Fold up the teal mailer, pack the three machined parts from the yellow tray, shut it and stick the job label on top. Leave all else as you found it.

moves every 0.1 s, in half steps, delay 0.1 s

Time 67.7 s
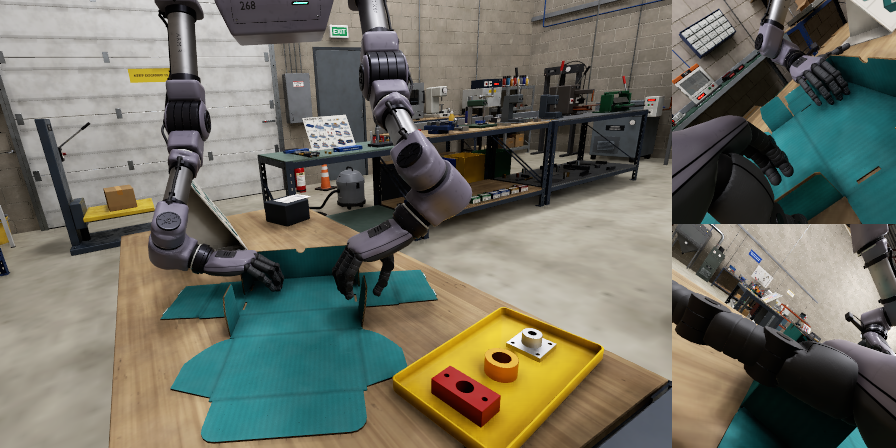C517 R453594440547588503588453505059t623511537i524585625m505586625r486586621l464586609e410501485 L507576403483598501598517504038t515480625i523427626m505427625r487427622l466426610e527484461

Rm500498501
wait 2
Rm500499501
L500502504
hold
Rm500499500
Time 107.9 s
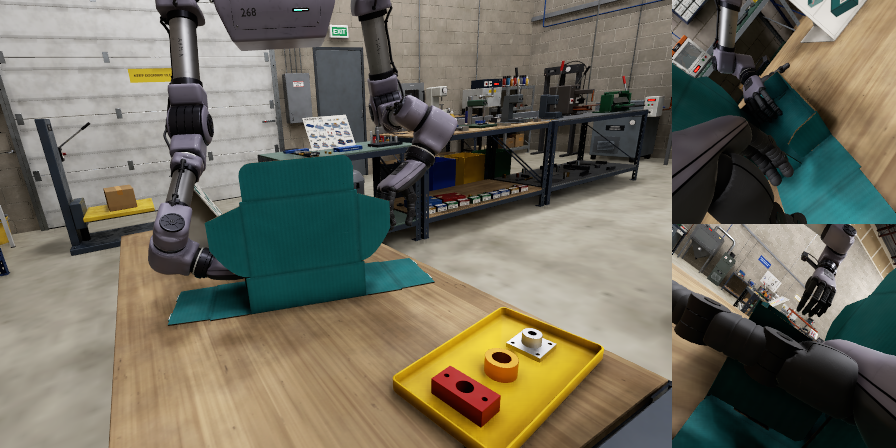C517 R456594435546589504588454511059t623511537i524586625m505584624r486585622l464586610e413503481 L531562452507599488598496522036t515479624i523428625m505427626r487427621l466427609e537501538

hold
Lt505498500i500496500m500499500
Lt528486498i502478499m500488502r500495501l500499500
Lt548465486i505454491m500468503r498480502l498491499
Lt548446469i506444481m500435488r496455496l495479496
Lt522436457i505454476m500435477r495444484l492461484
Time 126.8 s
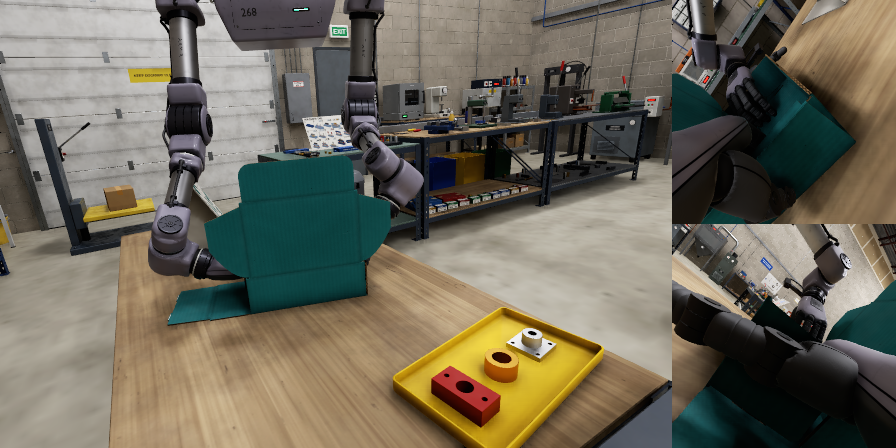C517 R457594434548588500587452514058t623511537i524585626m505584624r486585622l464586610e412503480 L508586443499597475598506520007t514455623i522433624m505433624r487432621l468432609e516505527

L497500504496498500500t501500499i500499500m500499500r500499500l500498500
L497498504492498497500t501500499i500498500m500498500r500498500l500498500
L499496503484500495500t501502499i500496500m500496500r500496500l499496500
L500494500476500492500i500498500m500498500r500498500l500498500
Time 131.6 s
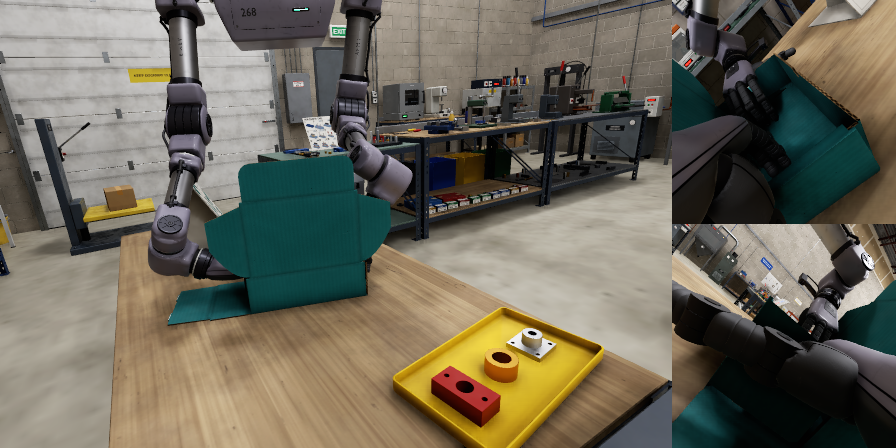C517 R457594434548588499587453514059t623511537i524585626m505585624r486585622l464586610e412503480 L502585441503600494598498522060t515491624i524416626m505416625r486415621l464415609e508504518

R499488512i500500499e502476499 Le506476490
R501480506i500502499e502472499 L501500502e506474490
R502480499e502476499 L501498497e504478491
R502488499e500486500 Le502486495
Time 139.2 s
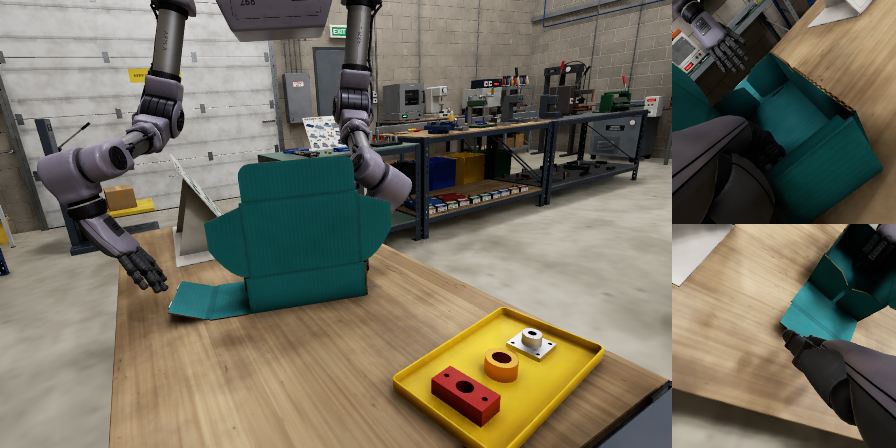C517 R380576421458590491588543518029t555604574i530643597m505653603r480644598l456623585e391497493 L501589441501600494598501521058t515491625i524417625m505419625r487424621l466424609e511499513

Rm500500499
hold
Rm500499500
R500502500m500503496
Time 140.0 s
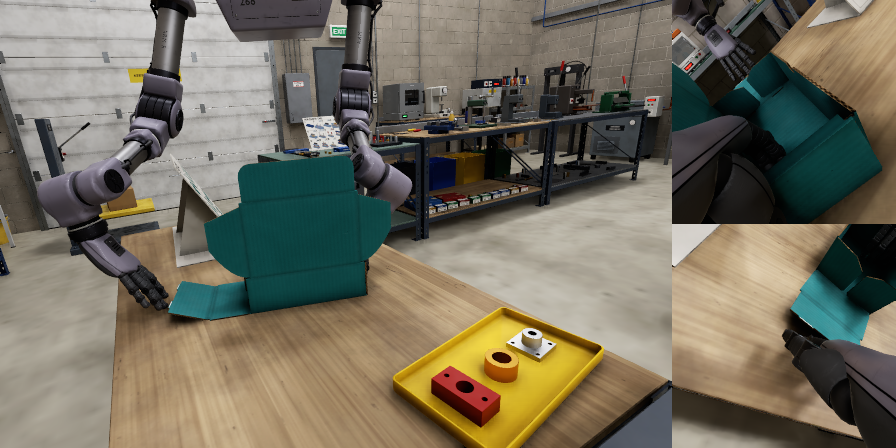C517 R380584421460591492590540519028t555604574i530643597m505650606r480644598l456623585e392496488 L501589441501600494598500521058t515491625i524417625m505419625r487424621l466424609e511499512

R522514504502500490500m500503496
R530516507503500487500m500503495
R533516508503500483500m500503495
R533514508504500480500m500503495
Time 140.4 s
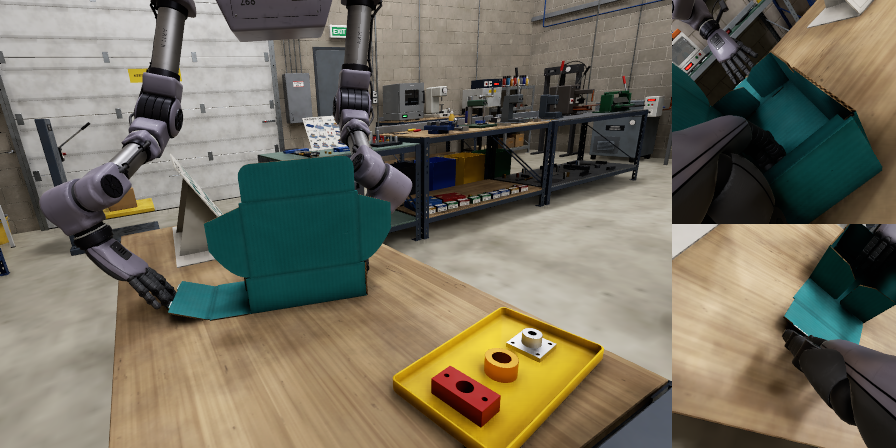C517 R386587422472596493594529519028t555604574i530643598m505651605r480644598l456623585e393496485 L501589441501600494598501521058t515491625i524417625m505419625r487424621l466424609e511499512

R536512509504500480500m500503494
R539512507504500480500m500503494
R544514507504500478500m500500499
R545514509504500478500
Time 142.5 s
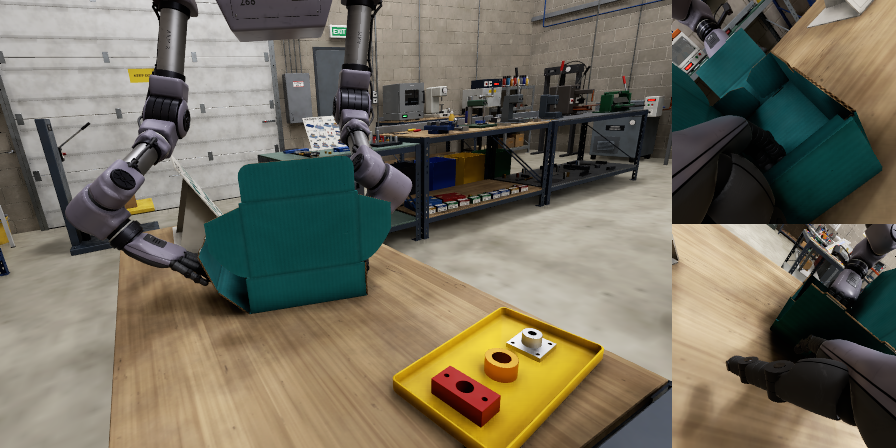C517 R410585427500600499598500520096t568515616i529634604m505636609r481638602l456622586e396497488 L501589441501600494598501521058t515491625i524417625m505419625r487424621l466424609e511499512

R500500500t461464488m500498496
Rt487486491m500500496r500500498
Rt495495494
Rm500503497
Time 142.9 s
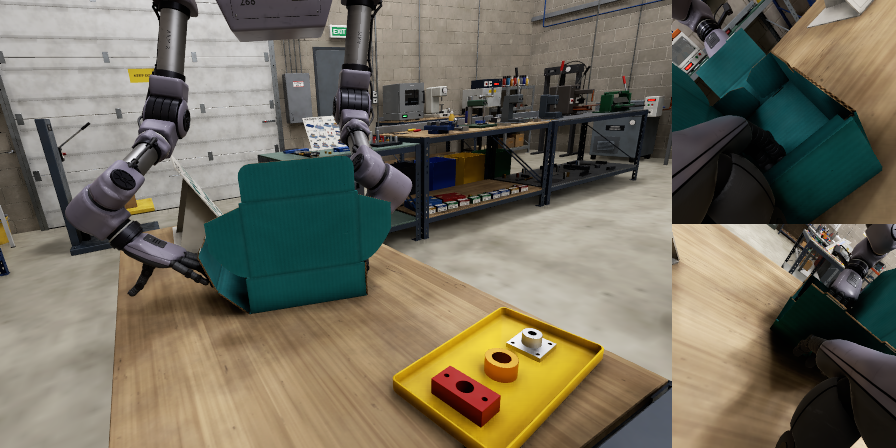C517 R410585427500600499598500520096t517464609i529633604m505631606r481633602l455624583e396497488 L501589441501600494598501521058t515491625i524417625m505419625r487424621l466424609e511499512

Rt499499498
Rm500503498
hold
R508492503t500501501i500496504m500498504r500497504l501496505
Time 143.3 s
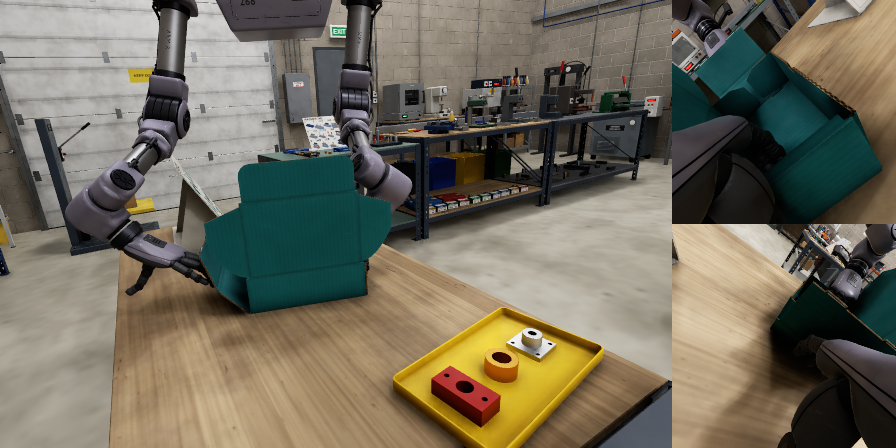C517 R410585427500600499598500520096t515463607i529633604m505632604r481633601l455624583e396497488 L501589441501600494598501521058t515491625i524417625m505419625r487424621l466424609e511499512

R521478505t500505504i499492507m500494508r501493507l502493508
R531470509t500507507i499490509m500491510r501490509l502491510
R534472510t500511509i499489509m500490509r501489509l502491508
R533474508t500510507i499489508m500490507r501489508l502492507
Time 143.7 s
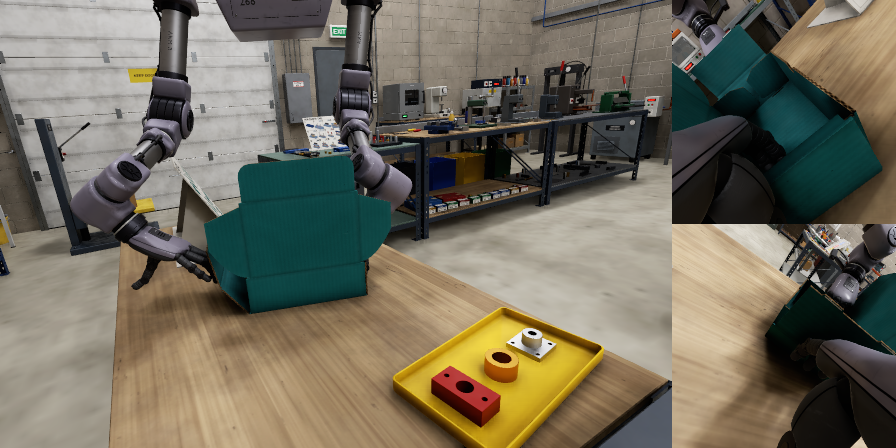C517 R413581428500600499598500520096t515466610i528626611m505626612r482627608l457616592e398498492 L501589441501600494598501521058t515491625i524417625m505419625r487424621l466424609e511499512

R530476507t500510505i499488508m500490507r501489508l502491506
R530478507t500510504i499489507m500491506r501489507l502492506
R530478507501500497500i499489507m500491506r501489506l502492505
R527482504t500505502i499489505m500491503r501489504l502492505
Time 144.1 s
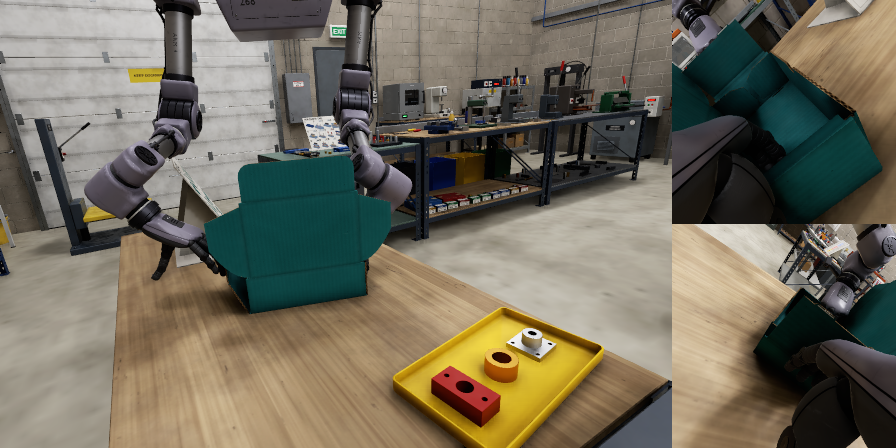C517 R421575430500600499598500520096t515481620i527611622m505610623r483612619l460604602e402499497 L501589441501600494598501521058t515491625i524417625m505419625r487424621l466424609e511499512

R524484504t500504502i499488503m500490501r501489502l502492504
R522488504501500497500t500506503i499490501m500490500r501490501l501493503
R520492504t499509504i499492500m500491500r501490500l501493503
R517494503501500497500t499511503i499492500m500491500r501490500l501494503
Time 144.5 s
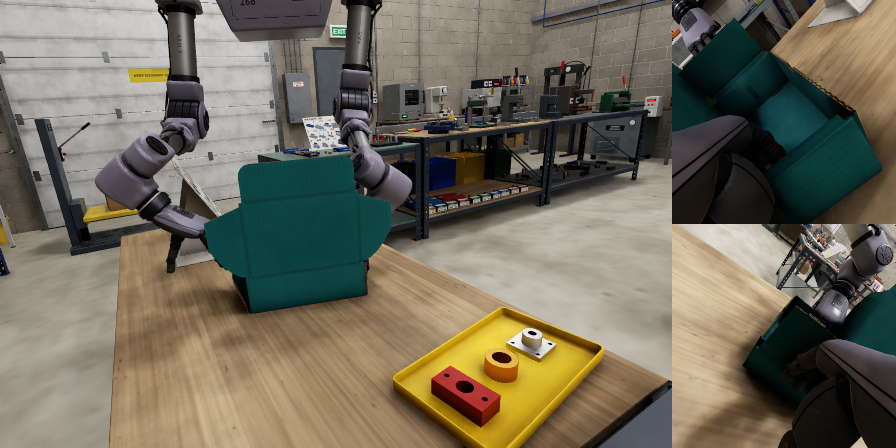C517 R426572431502600500598498520094t516487622i525596625m505595625r485598622l462594607e405500499 L501589441501600494598500521058t515491625i524417625m505419625r487424621l466424609e511499512

R517494503502500495500t500509501i499491500m500491500r501489500l502492502
R514496502502500495500t500509500i499489500m500490500r501489500l502492501
R514496502502500495500t500509500i499489500m500495500r501489500l501494500
R515496504502500495500t500510500i500495500m500495500r500495500l501495500
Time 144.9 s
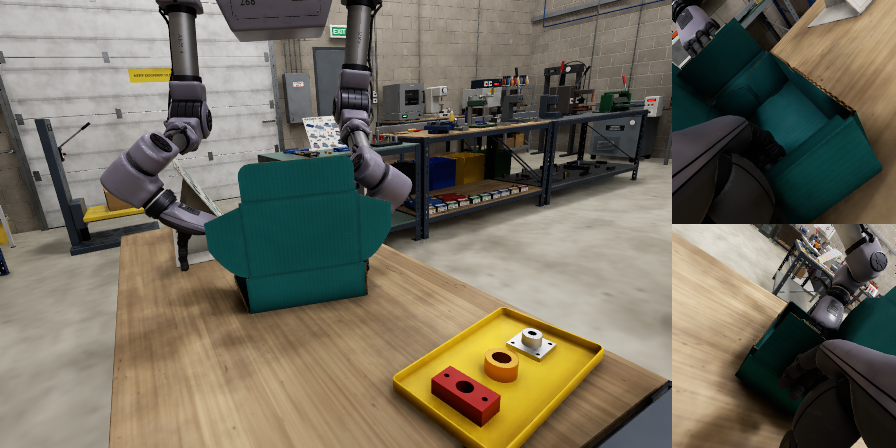C517 R429571432505600501598495520073t515498624i524587625m505584625r486586622l464585609e406500499 L501589441501600494598500521058t515491625i524417625m505419625r487424621l466424609e511499512

R515498504500500496500t500511500i500495500m500497500r500495500l501495500
R515498504499500494500t500511500i500497500
R518498504501498493500t500503500m500499500
R520498504502498495500t501513499i499491499m500497499
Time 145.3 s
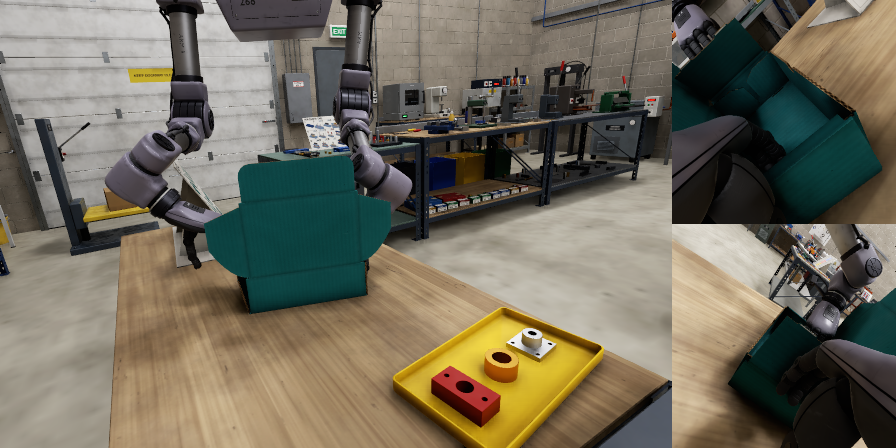C517 R433570433509600501598491520052t515511624i523579625m505577625r486579622l465579609e408500499 L501589441501600494598500521058t515491625i524417625m505419625r487424621l466424609e511499512

R521498503502500495500t501523497i499486498m500494499
R520498504502500495500t501525496i499487498m500495499
R522500504501500493500t499495501i501506501m500505502
R524500504501500493500m500509502
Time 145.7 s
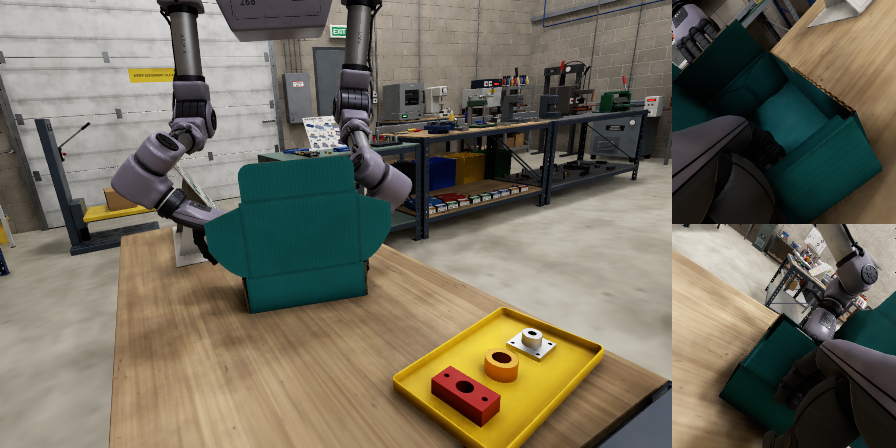C517 R438569433514599503597486520020t516533622i522566624m505570624r486578622l465579609e410500499 L501589441501600494598500521058t515491625i524417625m505419625r487424621l466424609e511499512

R522502504501500493500m500511501
R525504505501500493500m500509501
R528506506501500493500i501506500m500509501
R528508506502500495500i501509501m500510502
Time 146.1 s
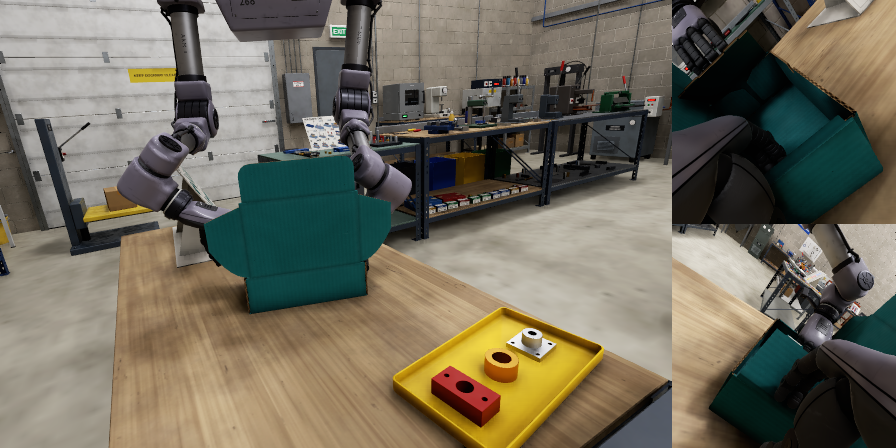C517 R442569434519598503596481520040t515516625i523570624m505574624r486578622l465579609e412500499 L500589441501600494598501520058t515491625i524418625m505419625r487424621l466424609e511499512

R526512507502500495500i501512501m500511502
R521512507502500495500i501511502m500508502
R516512505i501508501
R515514504502500495500m500501501
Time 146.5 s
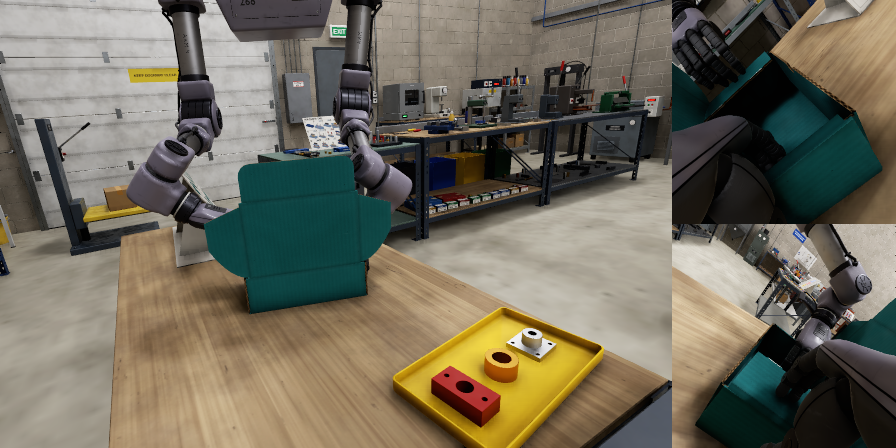C517 R447571435523597504595477520050t515516625i523579625m505583626r486578622l465579609e413500499 L501589441501600494598501521058t515491625i524417625m505419625r487424621l466424609e511499512

R513518504503500487500i500497500m500500501
R507518501498500487500i500495500m500498501
R503518496491500496500m500497500
R501516493485500501500m500496500
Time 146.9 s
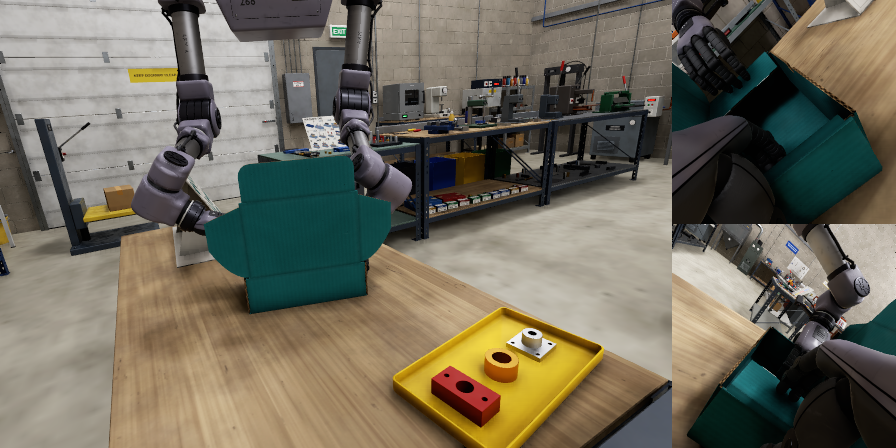C517 R450574436530595504593469520051t515516625i523580626m505583627r486578622l465579609e413500497 L501589441501600494598500521058t515491625i524417625m505419625r487424621l466424609e511499513

R500516491480502505500i500497499m500496499
R499516489479502508500i500496499m500496499
R500518491482502509500
R499522494485504510500
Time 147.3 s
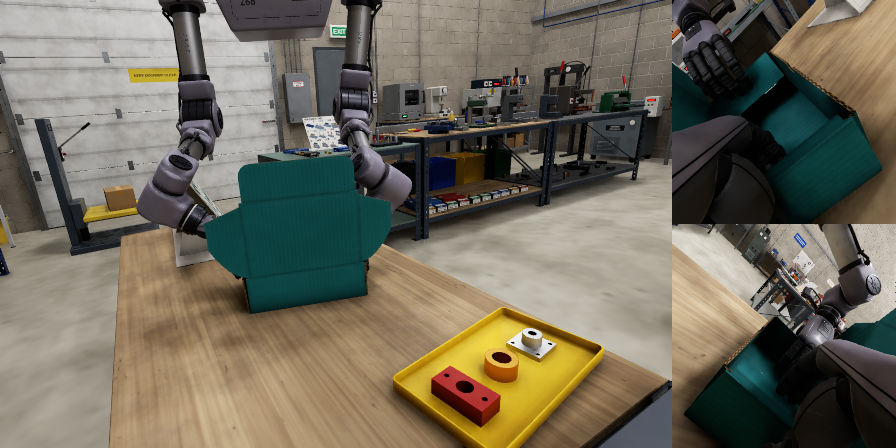C517 R450577433528596492594475523048t515516625i523579625m505579626r486578622l465579609e414500499 L501589441501600494598500521058t515491625i524417625m505419625r487424621l466424609e511499512

R500522496487504513500
R501524493487504518500i500497500
R501526493488504520500
R500522496492502515500
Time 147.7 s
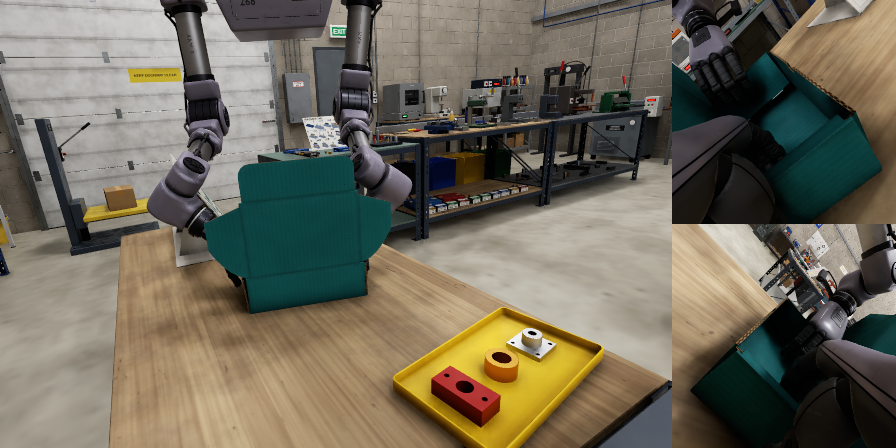C517 R450581431519596481596486523047t515516625i523578625m505578625r486578622l465579609e418500502 L501589441501600494598500521058t515491625i524417625m505419625r487424621l466424609e511499512

R500510500
hold
hold
hold
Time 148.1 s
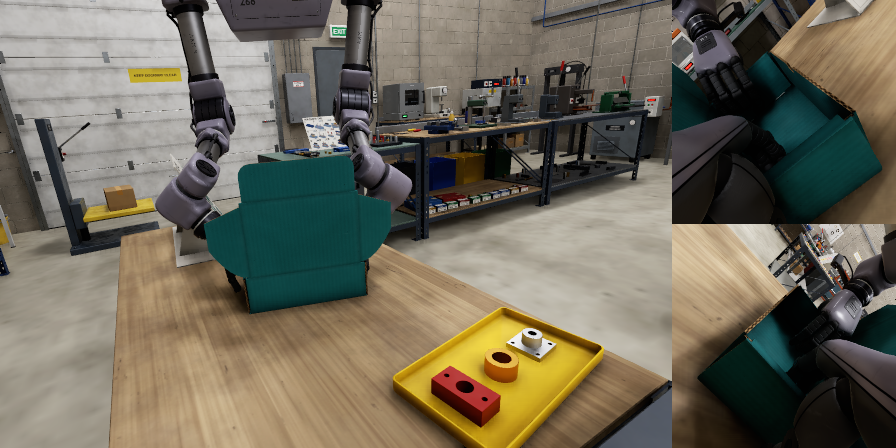C517 R450584431512597478597493522047t515516625i523577625m505578625r486578622l465579609e421500503 L501589441501600494598500521058t515491625i524417625m505419625r487424621l466424609e511499512

R496506500t500504500i500500501m500496500r500497500l501496500
R493512499t500506500m500495500r500495500l501495500
R493510499m500495500l501495500
Rt500505500m500501500r500495500l501495500
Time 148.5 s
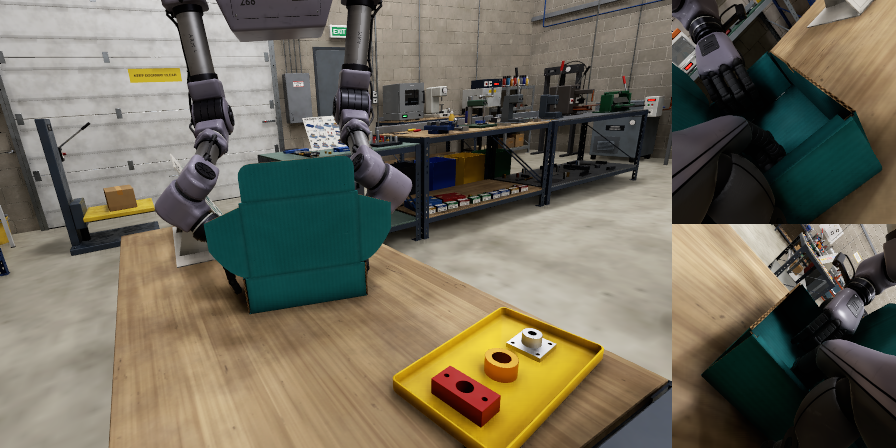C517 R449586431512597478597493522042t515519625i523578626m505575626r487575622l466575609e420500502 L501589441501600494598500521058t515491625i524417625m505419625r487424621l466424609e511499512

Rt500505500m500501500r500495500l501495500
Rt500505500r500495500l501495500
Rt500505500r500500499l501495500
Rt500506500r500501500l501495500
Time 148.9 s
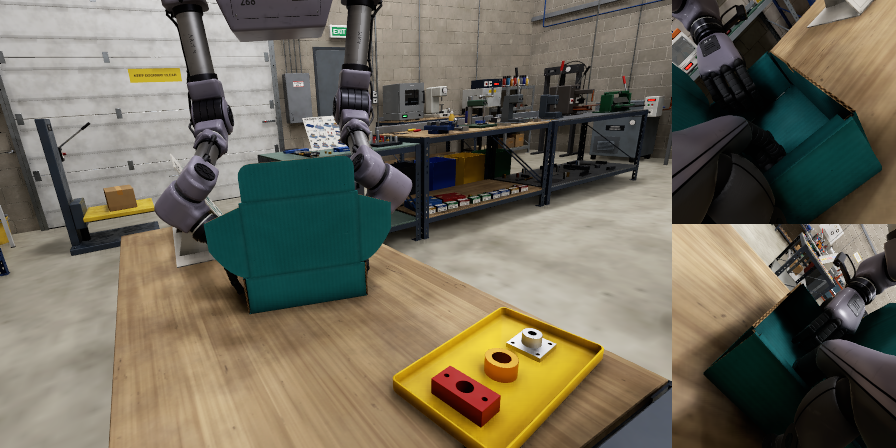C517 R449586431512597478597493522037t515525625i523578626m505576626r487572622l467569609e420500502 L501589441501600494598500521058t515491625i524417625m505419625r487424621l466424609e511499512

Rt500506500l501495500
Rt500505500l501495500
Rt500505500l500501500
Rt500505500l500501500
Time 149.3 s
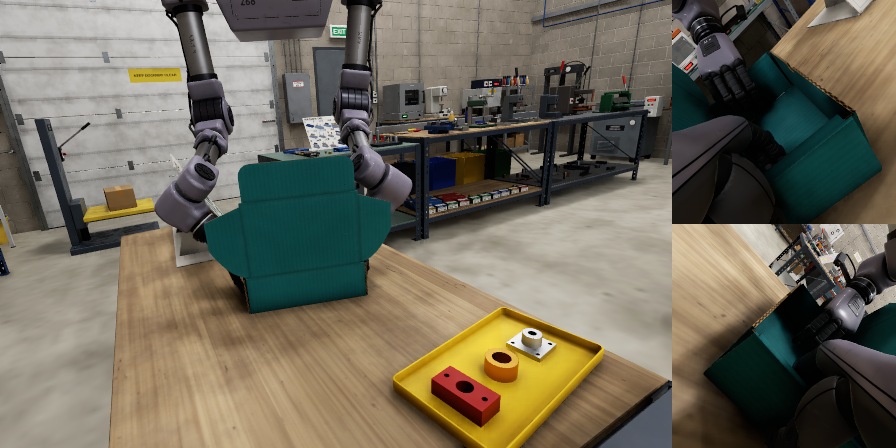C517 R449586431512597478597493522030t515531625i523578626m505576626r487573622l468565610e420500502 L501589441501600494598500521058t515491625i524417625m505419625r487424621l466424609e511499512

Rt500505499i500500499
R497500499500502500500t501506498i500495499m500498499r500498499l499504500
Rt502518493i499487498m500494498r500496499
R500500500t504529486i498481496m500490497r500495499
Rt504532485i499481496m500491498r500495499
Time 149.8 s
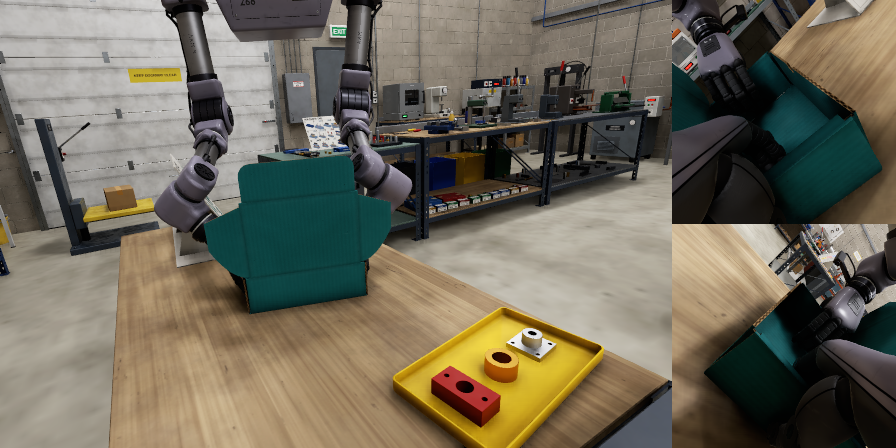C517 R449586431512597477597493522024t515536624i523575625m505575625r487572621l467569610e420500502 L501589441501600494598500521058t515491625i524417625m505419625r487424621l466424609e511499512

Rt504531485l500498500
Rr500496499
hold
Rt505529485r500496499l500501500
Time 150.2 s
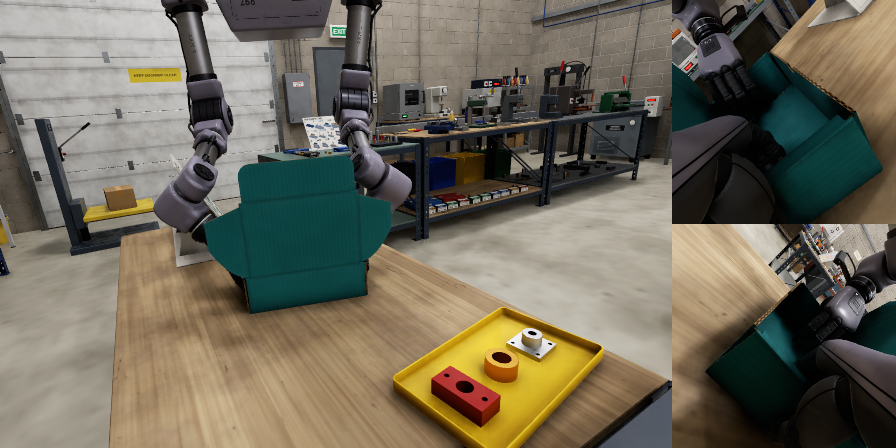C517 R448586431512597477597493521018t514539623i523572625m505571624r487570621l467569610e420500502 L501589441501600494598500521057t515491625i524417625m505419625r487424621l466424609e511499512

Ri499486496
hold
hold
Rl500499500
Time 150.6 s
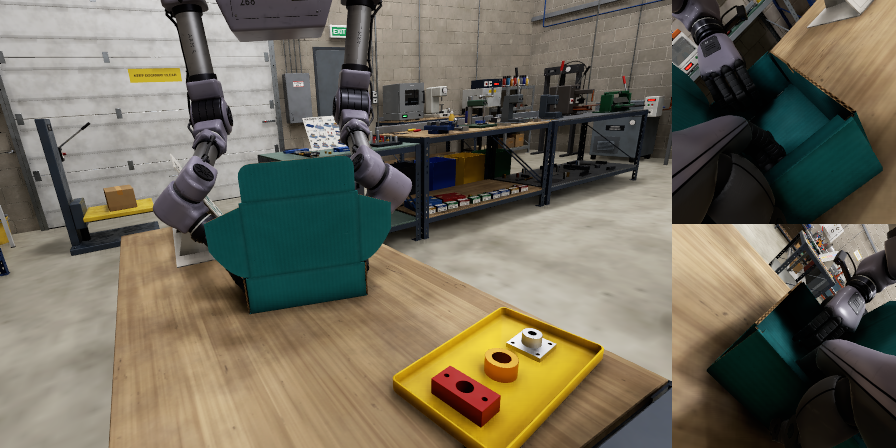C517 R448586431512597477597493521015t515540623i523569625m505570624r487568621l467570610e419500502 L501589441501600494598501521057t515491625i524417625m505419625r487424621l466424609e511499513

Rr500497500
hold
Rt504527486i499489497l500501500
hold
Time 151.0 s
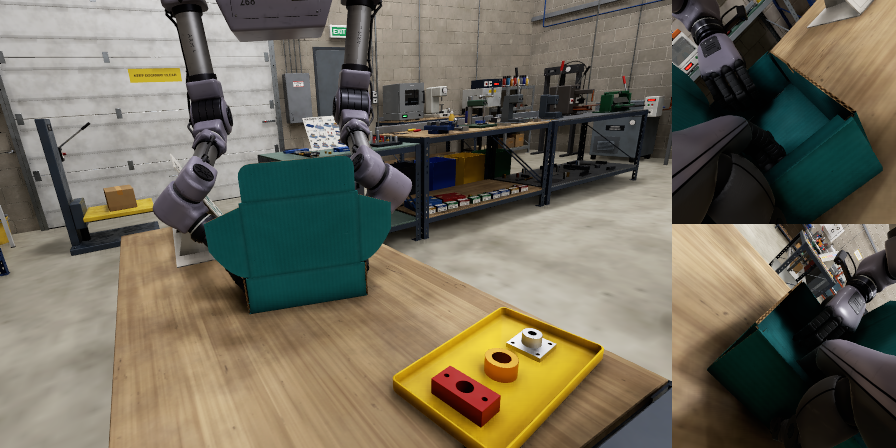C517 R448586430511597477597494521013t515540623i522569624m505569624r487568621l467569610e419500502 L501589441501600494598501521057t515491625i524417625m505419625r487424621l466424609e511499513

hold
Rl500499500
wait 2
R505498502t504521490i500492498m500498499r500498500l500501500
R503498501t503517493i500495499m500499500
Rt503514494i500496499m500501500r500499500
R500498500t502511496i500497500
R500498500494500501500t502510496i500498500
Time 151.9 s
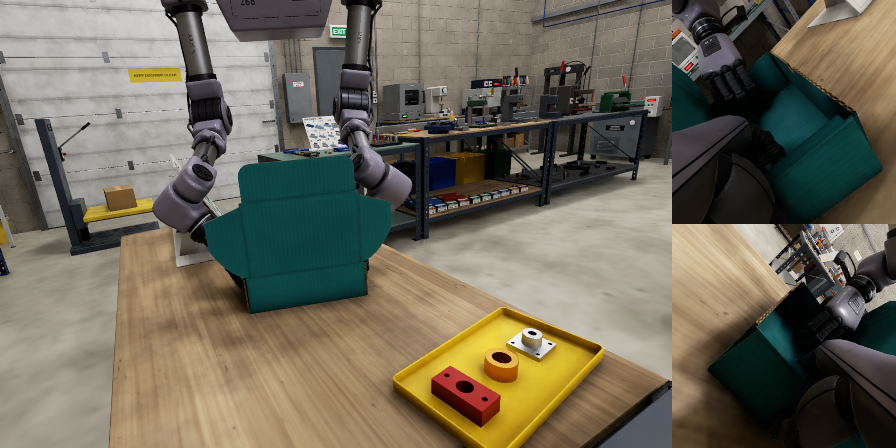C517 R448586430512597477597493522014t515540623i523569624m505570624r487568621l467570610e419500502 L501589441501600494598501521058t515491625i524417625m505419625r487424621l466424609e511499512

R502496499487500500500t502510497i500496500m500498500r500497499l500499500
R502494499479502499500t501508497m500498500r500497499
R504492498472502498500i500496499
R504494498470502497500t500508497i500496499l500499500
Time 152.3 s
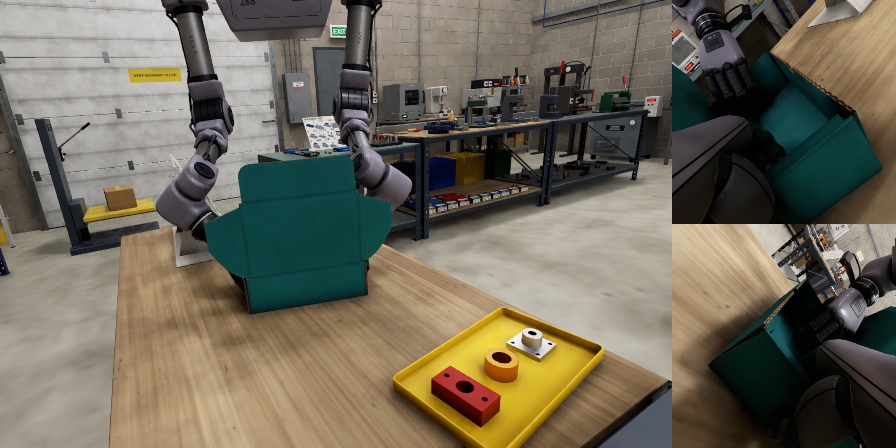C517 R448585430512593466598495522015t516540623i523570625m505570624r487568621l467569610e419500505 L501589441501600494598500521058t515491625i524417625m505419625r487424621l466424609e511499512

R503494496470502497500r500499500
R501496497470500495500l500499500
R501498497470500495500t500508498i500497500l500499500
R501498497470500495500
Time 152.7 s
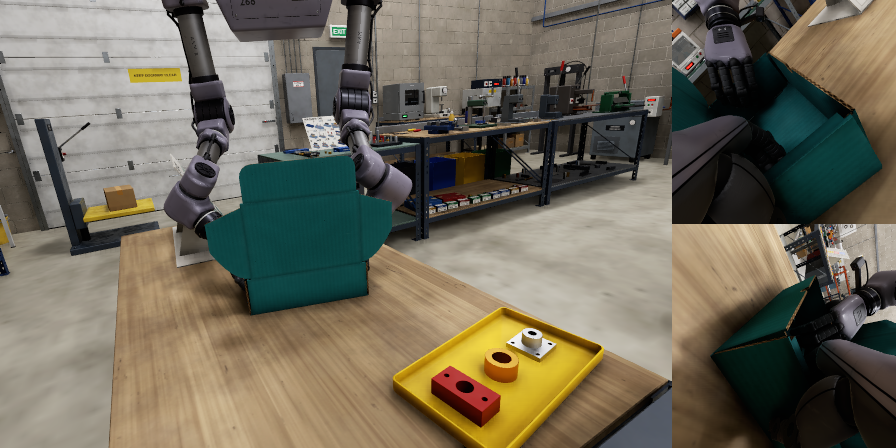C517 R448584429515583446597497522014t516540623i523570625m505569624r487567621l467569610e418499513 L501589441501600493598500521058t515491625i524417625m505419625r487424621l466424609e511499512

R503498496470500495500t499507498i500497499l500499500
R501500497478500496500t499509497i500496499
R501502497485500496500l500499500
R501502497l500499500
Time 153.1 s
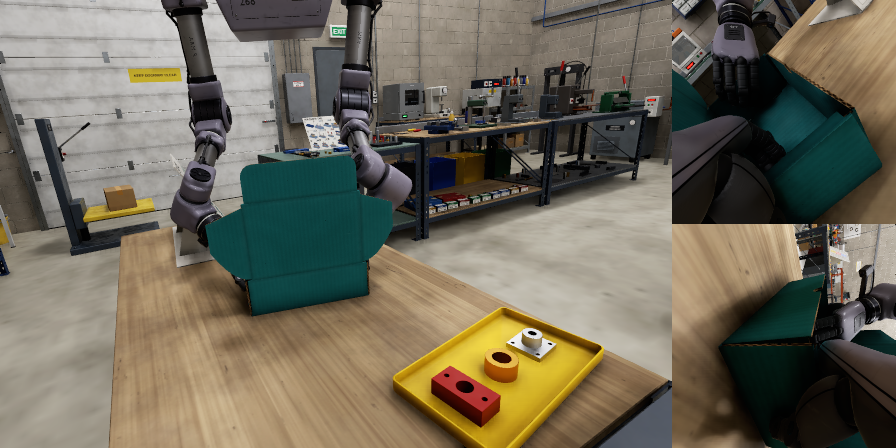C517 R449584427517571432597498522014t515541623i523570625m505569624r487567621l468568610e415499516 L501589440501600493598500521057t515491625i524417625m505419625r487424621l466424609e511499513

R501504497497500499500t500507497i500496499m500498500
R502508499i500496499
R502510499t500507498
R502512499i500496500r500499500
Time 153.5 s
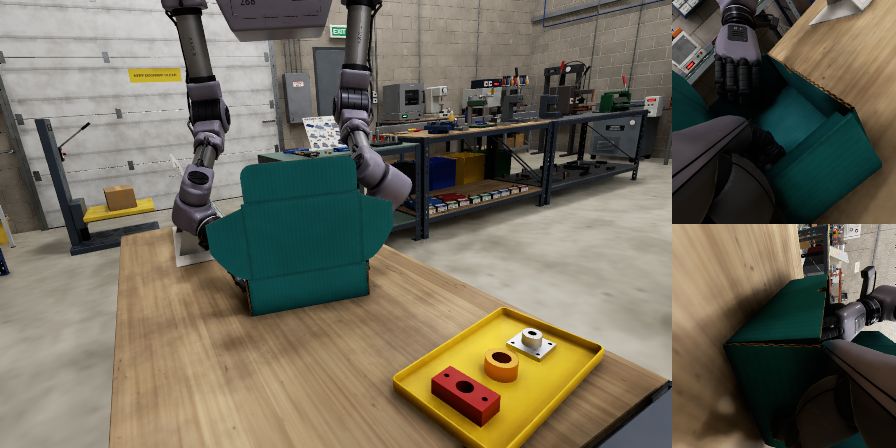C517 R449584427518569430597497522013t514541623i523570625m505569624r487567621l468567610e414499516 L501589440501600493598500522057t515491625i524417625m505419625r487424621l466424609e511499513

R500512500i500496500
R500512500i500496500
R500514500
hold
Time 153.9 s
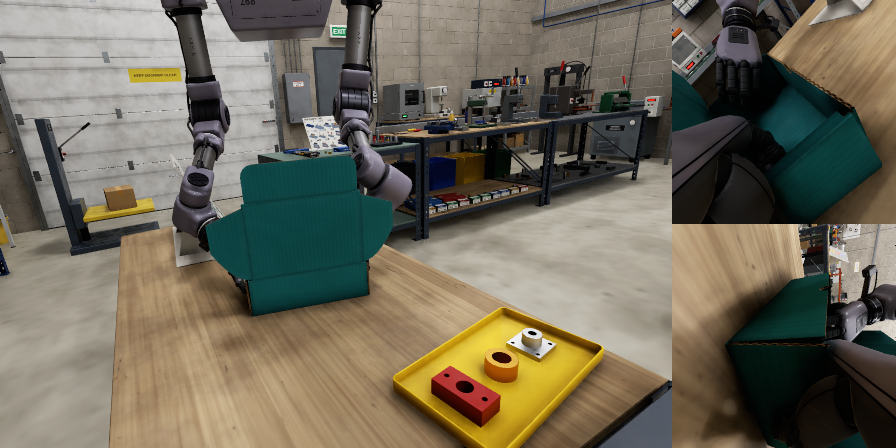C517 R449585427518570430598497522014t513540624i523570625m505569624r487567621l468567610e414499515 L501589440501600493598500521057t515491625i524417625m505419625r487424621l466424609e511499513

Rt503511496i500494499l500499500
R498512501
hold
Rt504514495i499493498m500498500
R498510501t505524489i499487496m500495499r500497500
R498508501t506531484i499483495m500492498r500496499
R500506500
R501504502r500496499l500499500
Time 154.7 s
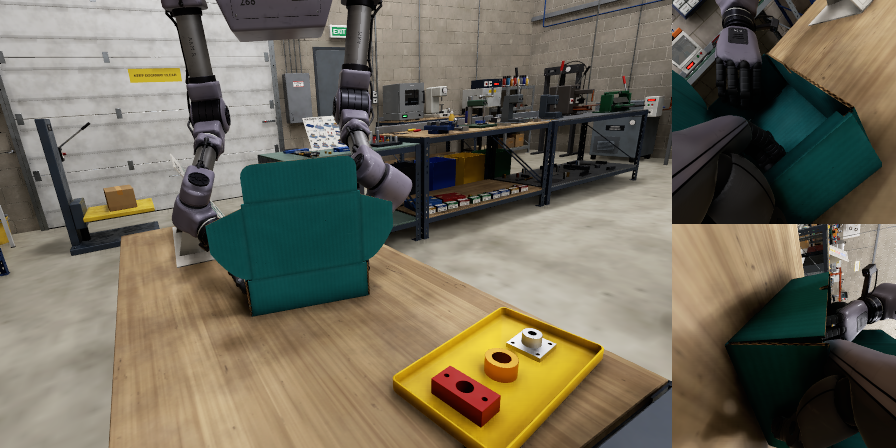C517 R449585427517570431598497522012t513542623i522569625m505568625r487567621l468566610e414499515 L501589440501600493598500521057t515491625i524417625m505419625r487424621l466424609e511499513

R501500502
hold
R501500502
hold
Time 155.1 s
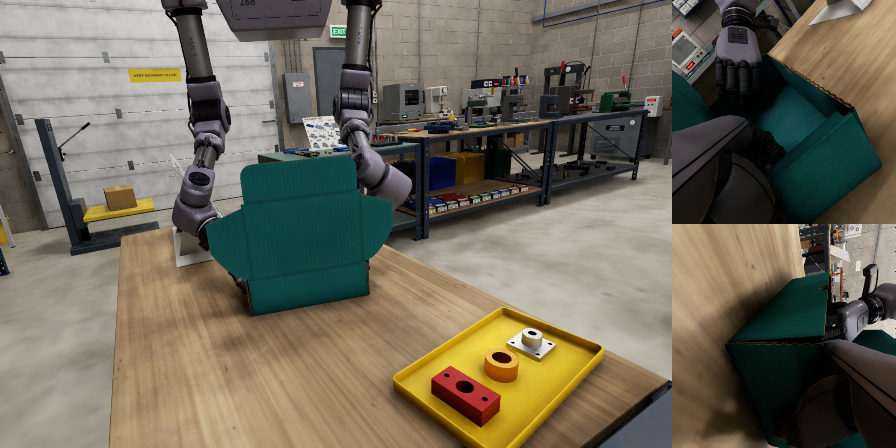C517 R449585427517570431598498522010t513542623i522568625m505567625r488566621l468565610e414499515 L501589440501600493598500521057t515491625i524417625m505419625r487424621l466424609e511499513

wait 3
R501502502
hold
R501504502
R501506502
hold
R501508502
hold
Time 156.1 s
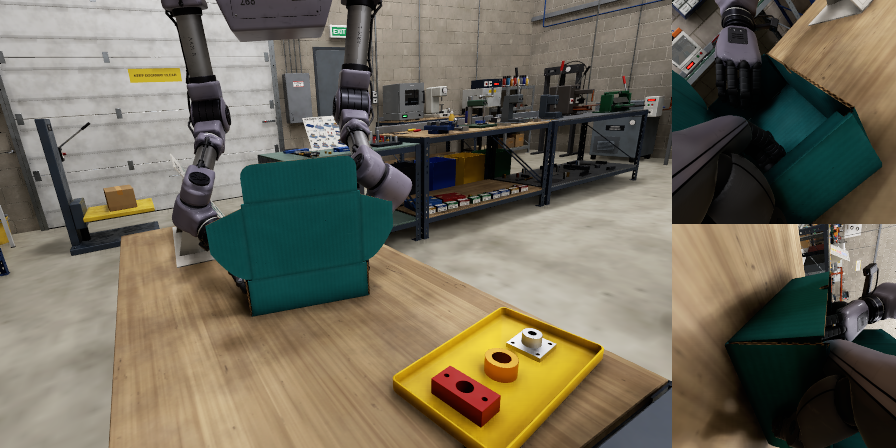C517 R449585427517570431598498521010t513542623i522567625m505567624r488566621l468565610e414499515 L501589440501600493598500521057t515491625i524418625m505419625r487424621l466424609e511499513

R501510502
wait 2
R501504502t503516493i499493498m500497499r500498500
R501498502t501500500i500499500m500499500r500499500
R501496502t500499500i500501500m500501500r500501500l500501500
R501494502
Rt499501499i500501500m500502500r500502500l500502500
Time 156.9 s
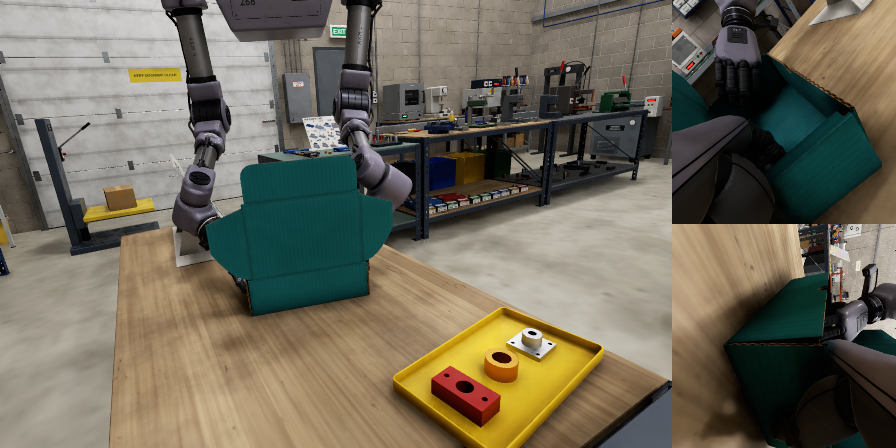C517 R449585427517570431598498522013t514540624i522568625m505567625r488566621l468565610e414499516 L501589440501600493598500521058t515491625i524417625m505419625r487424621l466424609e511499513

Rt500500499i500502500m500502500r500502500l500502500
Rt500499499i500503500m500502500r500502500l500502500
Ri500502500m500501500r500501500
Rt500499500i500499500m500499500r500499500
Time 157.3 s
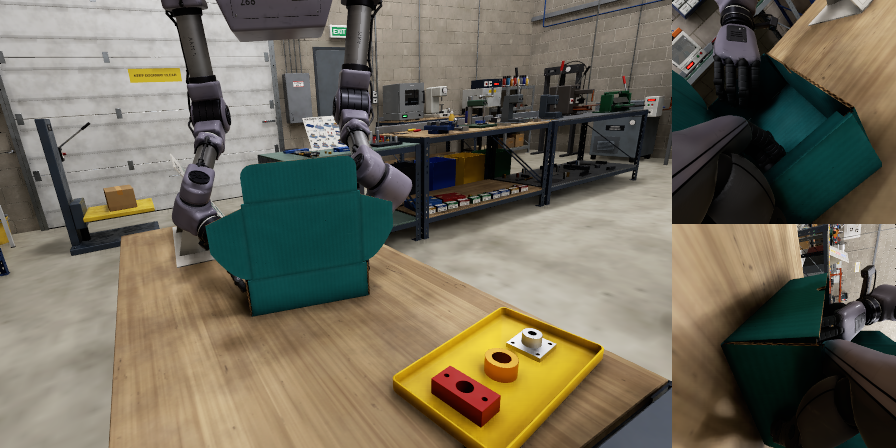C517 R449584427518569430597497522017t513538623i523570625m505570625r487569621l468568610e414499516 L501589440501600493598500521058t515491625i524417625m505419625r487424621l466424609e511499513

Rm500498500r500498500
Ri500497500m500497500r500497500
R497502504t501497500
Rt501492501r500499500
Rt501491501i500499500m500499500r500501500
hold
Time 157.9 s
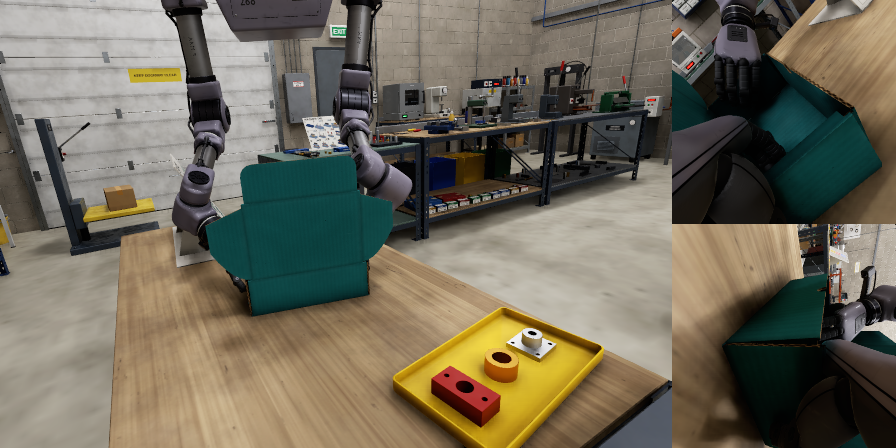C517 R449584427518569430597497522018t514535623i522568625m505567625r488566621l468568610e414499516 L501589440501600493598500521058t515491625i524417625m505419625r487424621l466424609e511499513

Rm500498500
Rt501504500i500501500m500501500r500496500l501496500
Rl501494500
Rm500501500r500495500
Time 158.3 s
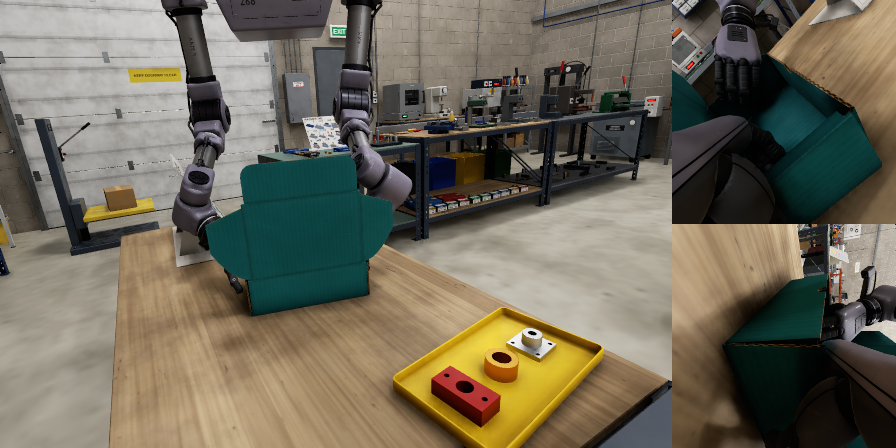C517 R449584427518569430597497522023t514529624i522568625m505567625r488566621l468567610e414499516 L501589440501600493598500521058t515491625i524417625m505419625r487424621l466424609e511499513

Rt501504500r500501500l501494500
R498500501t500503500i500501500m500501500r500501500l501494500
Rt500503500l500499500
Rt500503500
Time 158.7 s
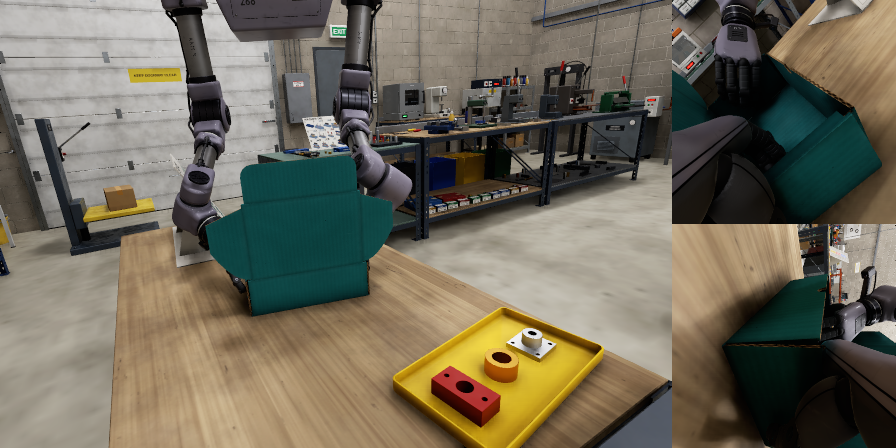C517 R449584427518569430597498522019t515535624i522569625m505568625r488565622l469561610e414499516 L501589440501600493598500521058t515491625i524417625m505419625r487424621l466424609e511499513

Rt500503500
Rt500503500i500501500
Rt500503500
Rt500503500
Rt500503500
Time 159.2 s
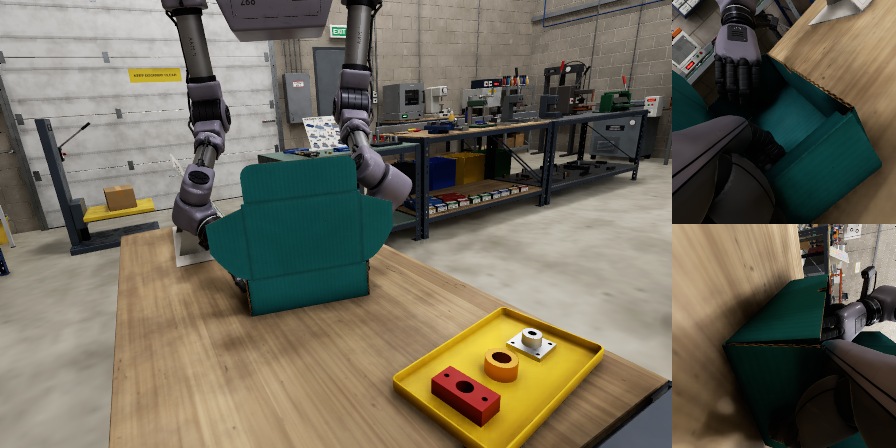C517 R449584427518569430597498522015t515539624i523570625m505569625r488566622l469562610e414499516 L501589440501600493598500521058t515491625i524417625m505419625r487424621l466424609e511499513

Rt501510496i500495499m500498500r500498499l499503499
Rt503522489i499488497m500494498r500496499
Rt505531482i499483495m500491497r500495498
Rt504529484l499500500
hold
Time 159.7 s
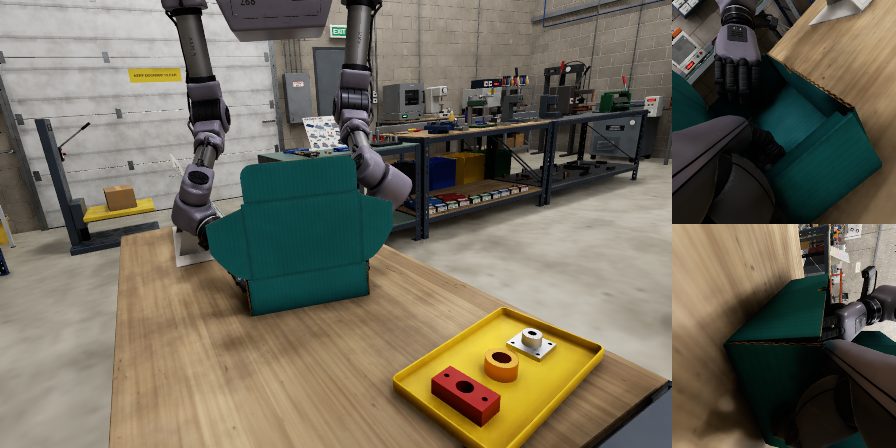C517 R449584427518569430597498522009t515543623i522567624m505567624r488565622l468565609e414499516 L501589440501600493598500521057t515491625i524417625m505419625r487424621l466424609e511499513

Ri499491498r500496499l500498500
Rl500498500
Rl500498500
Ri499491497l500498500
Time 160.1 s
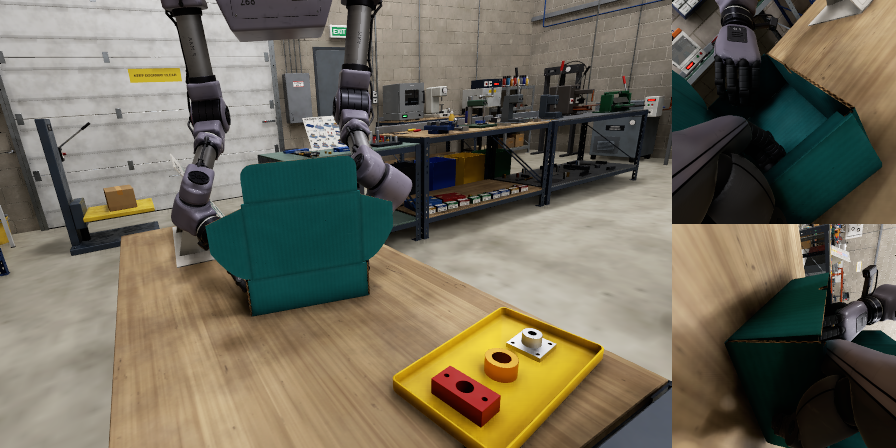C517 R448584427517569430597498522004t515544623i522563624m505564624r488564621l468565610e414499516 L501589440501600493598500521057t515491625i524418625m505419625r487424621l466424609e511499513

Rl500498500
Rt505527486
Rr500496499
Rl500498500
Rl500498500
Rr500495499l500498500
R502502504t503520490i500495498m500497499r500496499l500499500
R501504502t503516493i500497499m500498500r500497499
R499508503t502512495i500499500m500499500
R499510503t502510496i501500500m500499500l500499499
R501514502t502508497i500501500m500500499r500498499l500499499
